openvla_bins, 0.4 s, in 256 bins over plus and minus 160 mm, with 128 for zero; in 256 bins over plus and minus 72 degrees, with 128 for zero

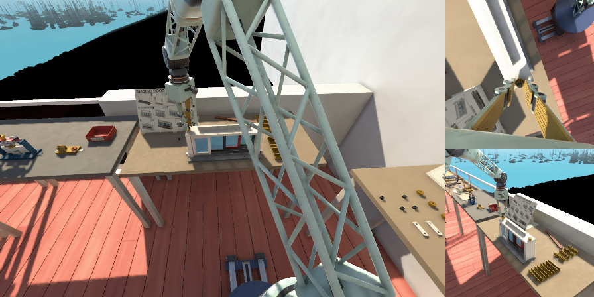R -196 -135 936, 0 72 69, -44 62 -65, 27. Base. Camera 783, 0 -72 -69

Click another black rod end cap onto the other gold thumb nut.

125 112 117 128 128 128 44 128 128 128
